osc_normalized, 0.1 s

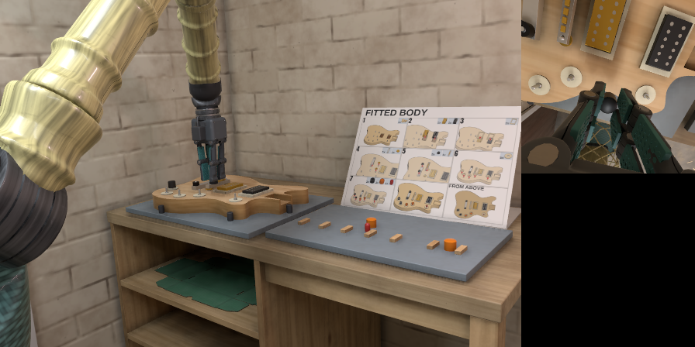R 769 -37 1008, 0 0 -100, -17 -99 0, 19. Camera -277 -815 1257, 84 51 -20, 50 -86 -6

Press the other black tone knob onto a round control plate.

[0.018, 0.147, -0.002, 0.000, 0.000, 0.000, 1.00]
